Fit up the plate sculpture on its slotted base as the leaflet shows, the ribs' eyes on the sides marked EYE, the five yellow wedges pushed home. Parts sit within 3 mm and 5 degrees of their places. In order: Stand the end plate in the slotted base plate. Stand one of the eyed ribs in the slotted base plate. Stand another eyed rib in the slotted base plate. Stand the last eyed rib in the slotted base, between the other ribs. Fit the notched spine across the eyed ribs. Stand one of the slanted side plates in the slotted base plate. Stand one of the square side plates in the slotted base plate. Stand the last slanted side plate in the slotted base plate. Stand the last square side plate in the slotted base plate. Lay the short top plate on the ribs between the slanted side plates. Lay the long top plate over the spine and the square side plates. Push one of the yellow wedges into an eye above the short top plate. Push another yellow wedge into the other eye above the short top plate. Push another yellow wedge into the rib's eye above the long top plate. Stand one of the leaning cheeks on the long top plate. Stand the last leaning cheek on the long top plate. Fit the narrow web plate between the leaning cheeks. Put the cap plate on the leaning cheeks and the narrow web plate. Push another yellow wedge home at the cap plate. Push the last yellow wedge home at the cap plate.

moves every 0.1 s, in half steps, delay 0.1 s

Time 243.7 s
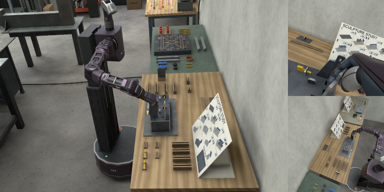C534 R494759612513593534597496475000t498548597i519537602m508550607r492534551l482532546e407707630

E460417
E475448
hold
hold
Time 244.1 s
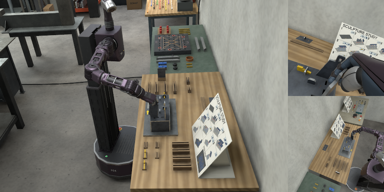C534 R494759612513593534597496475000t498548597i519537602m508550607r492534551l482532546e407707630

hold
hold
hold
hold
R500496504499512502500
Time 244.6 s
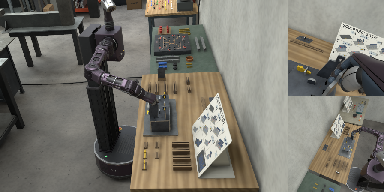C534 R494759612513593534597496475000t498548597i519537602m508550607r492534551l482532546e407707630

R502494505499524502500
R502492505499530502500
R502492505501532503500
R502492505501532503500
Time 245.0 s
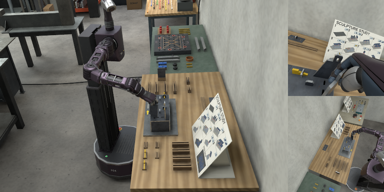C534 R494759612517594531590497457000t498548597i519537602m508550607r492534551l482532546e404707630

R502492505501530503500
R502494505501530503500
R502496505502532501500
R503496504502532501500
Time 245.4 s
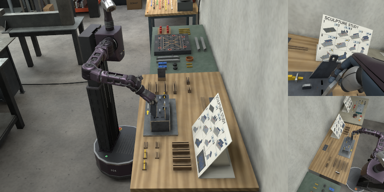C534 R495758613522594527579499439000t498548597i519537602m508550607r492534551l482532546e402706631

R501496503502530501500
R500496504501530503500
R500496504501532503500
R502496505502532501500
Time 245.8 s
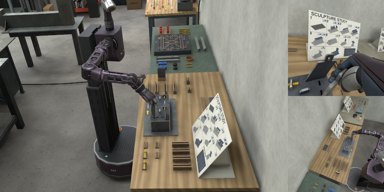C534 R495758613527594523562501422000t498548597i519537602m508550607r492534551l482532546e402706631

R502496505502532501500
R500498504502530501500
R500498504502530501500
R500496504502530501500
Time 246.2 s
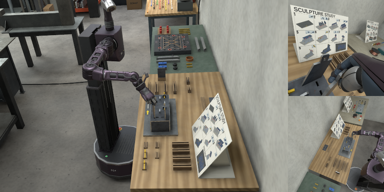C534 R495758613530594518547502412000t498548597i519537602m508550607r492534551l482532546e404706630

R498496503502530501500
R499496502500520500500
hold
hold
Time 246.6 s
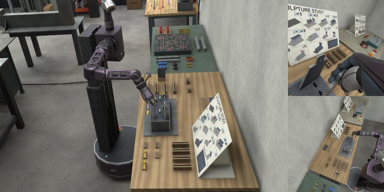C534 R495758613532593515534503406000t498548597i519537602m508550607r492534551l482532546e406707630

hold
hold
hold
R498498503
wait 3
R500498504
R501500507502498501500
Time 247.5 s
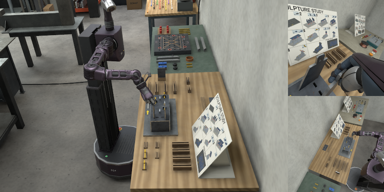C534 R495758613532594515534503406000t498548597i519537602m508550607r492534551l482532546e405707630

R501502510
R502504508500498500500
R501506507
R500506504
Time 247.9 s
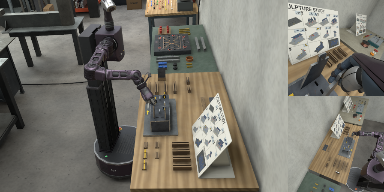C534 R496760614532594516535504406000t498548597i519537602m508550607r492534551l482532546e406707630

R499504502
R498504499
R498506499
R498506499
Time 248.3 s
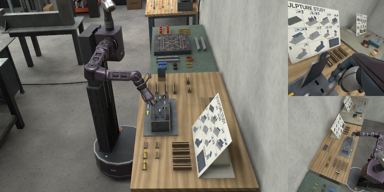C534 R495761614532594516535504406000t498548597i519537602m508550607r492534551l482532546e406707630

R498506499
R498504499
R497506501
R499506502
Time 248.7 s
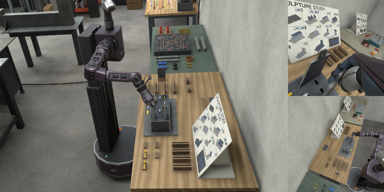C534 R495763613532593516535504406000t498548597i519537602m508550607r492534551l482532546e406707630

R499506502
hold
R502498501
R501498503
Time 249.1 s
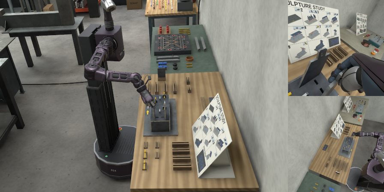C534 R495763613532593515535503406000t498548597i519537603m508550607r492534551l482532546e406707630

hold
hold
hold
hold
R499498502500496500500t521514494m495481489
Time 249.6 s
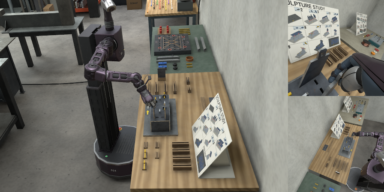C534 R495763613532594516535504407000t498548597i519537603m508550607r492534551l482532546e406707630

R499500502498484499500t511506499m497490496
R499502502498472499500t500499500i500501500m499500500
R499502502498466499500t500498500i500502500m499503500
R500502500498464499500t501496500i501504500m500504499
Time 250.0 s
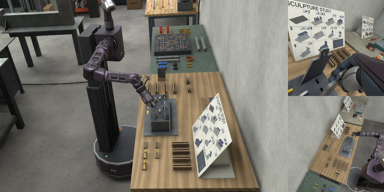C534 R495763613530594520550502413000t496546597i519539603m508552608r492534551l482532546e404707630

R500500500499462497500t506487504i502510501m499506498r500500501l500500501
R500500500497462496500t510482506i502513502m498504498r500500502
R502498501497464496500t513480506i500511502m497501498l501500501
R502498501497464496500t510490504i499505502m498498500r500500502l501500501
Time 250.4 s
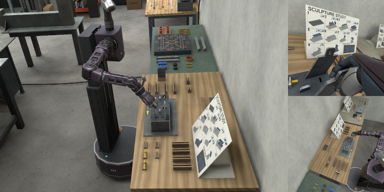C534 R495763613525593526572500431016t508526603i521553605m506556605r492534552l482532547e403707631

R502498501499462497500t506497502i499501501m499497501r500500502l501500501
R502500501499462497500m500497500l500500501
R502500501499462497500r500500502l500500501
R500500500499462497500
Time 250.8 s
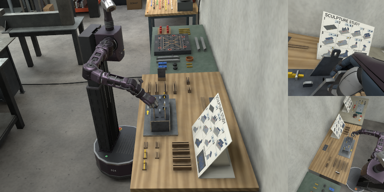C534 R495764612519593532588498452015t512526605i520553606m506553605r492534555l482532548e404707630

R499498502499462497500l500500501
R501498503499462497500
R501498503499464497500l500501501
R502498501500462496500
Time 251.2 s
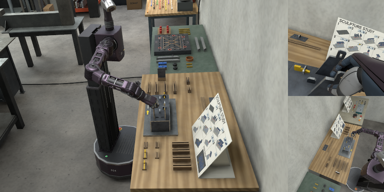C534 R494763612513593535596497472015t512526605i520553606m506553605r492534555l482532549e408708630

R502500501500462496500
R502500501500466496500l500500501
R501498503499478497500
hold
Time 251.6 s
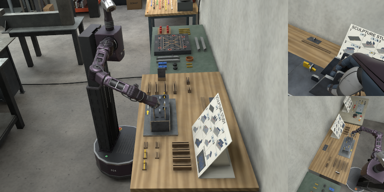C534 R495763612508592538600494494015t512526605i520553606m506553605r492534555l482532550e414709629

hold
hold
E508506
E532526
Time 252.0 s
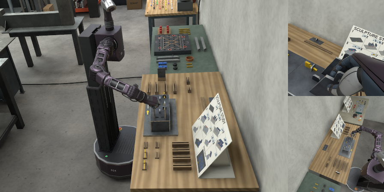C534 R494763612508592538600494495015t512526605i520553606m506553605r492534555l482532550e414709629

E565553
E596579
E614594
E615594
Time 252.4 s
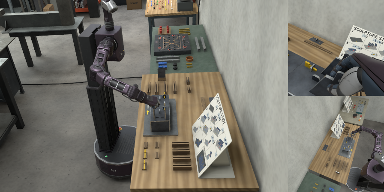C534 R494763612508592538600494495015t512526605i520553606m506553605r492534555l482532550e414709629

E597579
E564552
hold
hold
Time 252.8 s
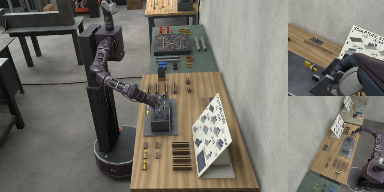C534 R494763612508592538600494495015t512526605i520553606m506553605r492534555l482532550e414709629

hold
hold
hold
hold
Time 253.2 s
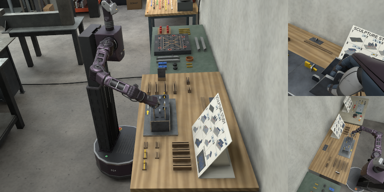C534 R494763612508592538600494495015t512526605i520553606m506553605r492534555l482532550e414709629

hold
R499498503t501498500i500502500m500502500
hold
hold
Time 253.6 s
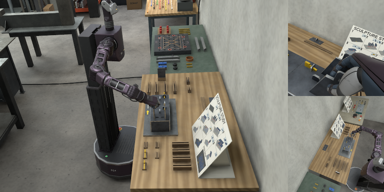C534 R494763612508592538600494495018t513524605i520555606m506555605r492534555l482532550e414709629

Rt500499500
R499496503
R499492503
R499474503
R499452504500498500500
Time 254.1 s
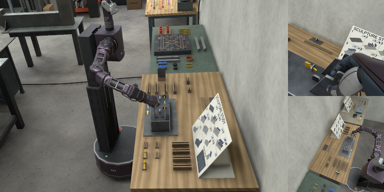C534 R494761612508592538600494495019t513524605i520555606m506555605r492534555l482532550e413709629

R502428516498494501500
R505418537496490501500
R510438575492480501500
R514470608487472500500
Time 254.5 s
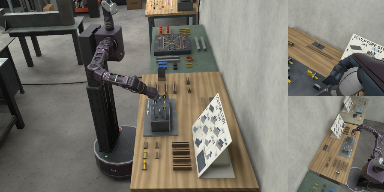C534 R495748619505593535600494502019t513524605i520555606m506555605r492534555l482532550e410706629

R517496628485466501500
R518506632485464499500
R516512632487462498500
R516516631486462497500
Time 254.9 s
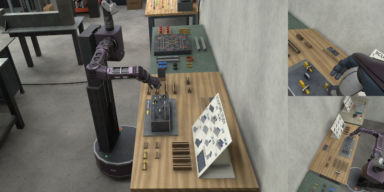C534 R498748644497597525596496527019t513524605i520555606m506555605r492534555l482532550e412706629

R516518631486464497500
R516518632487464494500
R517518630487464494500
R516518631487464494500e575494500
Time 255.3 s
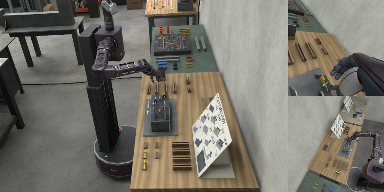C534 R502752673496599513585497553019t513524605i520555606m506555605r492534555l482532550e422708629

R516520631486464492500e584492508
R515522629488464491500e590494512
R513524629490464491500
R513524629490464489500
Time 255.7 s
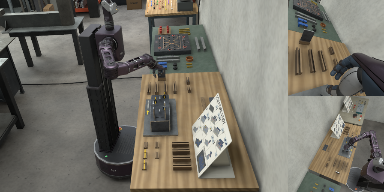C534 R504756695498600505571497571019t513524605i520555606m506555605r492534555l482532550e441708632

R513524629490464489500
R514526627490464489500
R512528627491466488500
R512528627493466488500
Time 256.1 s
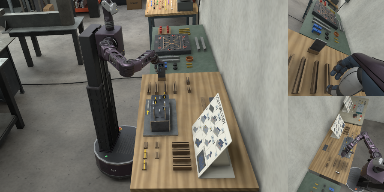C534 R508762720506600498551499586019t513524605i520555606m506555605r492534555l482532550e463712642

R512528627493466486500e597522584
R512530626493464486500e589520591
R512532626495464485500e578524597
R511534624497466486500e567528603
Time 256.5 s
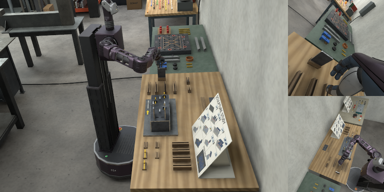C534 R511768745515599496528500596019t513524605i520555606m506555605r492534555l482532550e482716661

R510534616497468486500e555524599
R510536605497470486500
R507536578498478490500
R504536552500486494500
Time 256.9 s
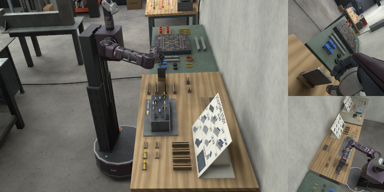C534 R513776767524597498507500600019t513524605i520555606m506555605r492534555l482532550e491721679

R503524525501492496500
hold
hold
hold
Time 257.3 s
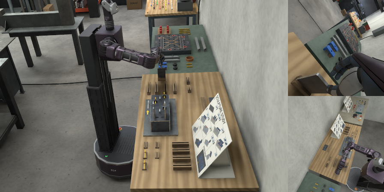C534 R514778769526597499505500600019t513524605i520555606m506555605r492534555l482532550e491723682

hold
hold
R497500499
hold
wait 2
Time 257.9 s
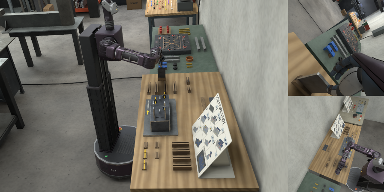C534 R513778768526597499505500600019t513524605i520555606m506555605r492534555l482532550e491723682

R499514503
R499528503498500501500
R499534503
R501528502
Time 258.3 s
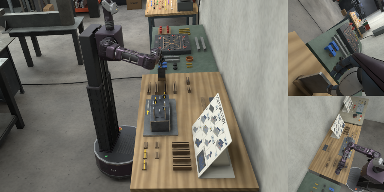C534 R513783769526597498505501600019t513524605i520555606m506555605r492534555l482532550e491726682

R499516503
R498506501
hold
hold
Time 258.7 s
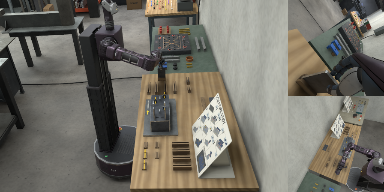C534 R513785768526597498505500600019t513524605i520555606m506555605r492534555l482532550e490727683

hold
R499500503t500505500i500494500m500495500
R499502503
Rt500505500i500493500m500495500
Rt500505500i500493499m500495500
Rt500505500i500493499m500495500
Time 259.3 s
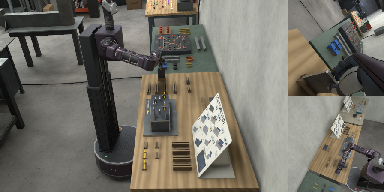C534 R513785769526597498505500600006t513529605i520547606m506549605r492534555l482532550e490728683

Rt500505500m500495500
Rt500500499i499499500m500495500
Rt502519492i497491496m499493496r500500499l500501499
Rt505535481i495483492m498486491r500500498l501500498
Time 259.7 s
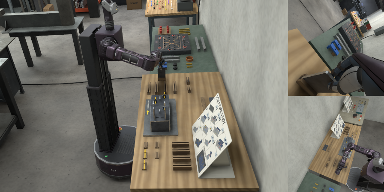C534 R513785769526597498505500600002t513530605i520545606m506545606r492534555l482533550e490728683

Rt507544469i494477487m498481486r500500497l501500498
Rt507542470i494478487l501500498
Rt507542470i493477487m498480486r500500498l500500498
Rr500500498l500500498
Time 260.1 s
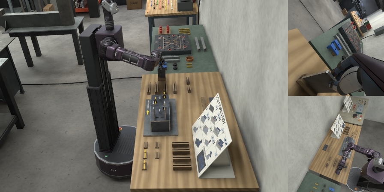C534 R513785769526597498505500600000t513532604i520545606m505545605r492533552l483533547e490728683

Rl501499498
hold
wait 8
R500496500
R500490500
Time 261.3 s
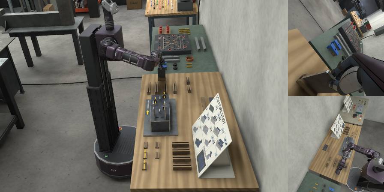C534 R514785768526597498505500600000t513532604i520545606m505545605r492533551l483532545e490728683

R499472503
R498450501500500500500
R493424488500496500500
R490404472500492500500
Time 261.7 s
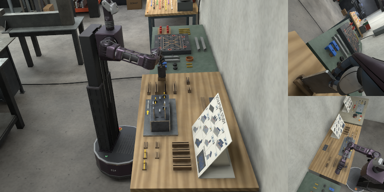C534 R513774767526597499503500600000t513532604i520545606m505545605r492533551l483532545e491722681

R485392452502486499500e491416446
R480388439503482501500
R478390427503480501500
R476392423503478501500
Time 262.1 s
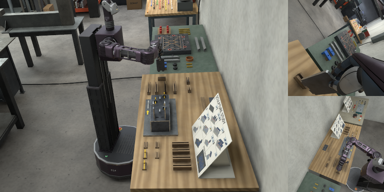C534 R510753754525597504491499600000t513532604i520545606m505545605r492533551l483532545e487706668

R477398419503476501500
R476400415503474501500
R474404411503472501500
R473408408503472501500
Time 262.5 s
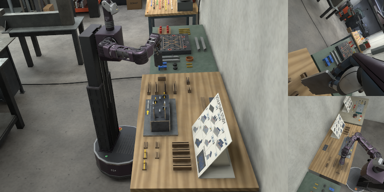C534 R505733737524596510474496596000t513532604i520545606m505545605r492533551l483532545e476699653

R472414406503472501500e440484445
R472424406503472501500e446488456
R477442413501472502500e450488463
R480464427501476502500e455486470
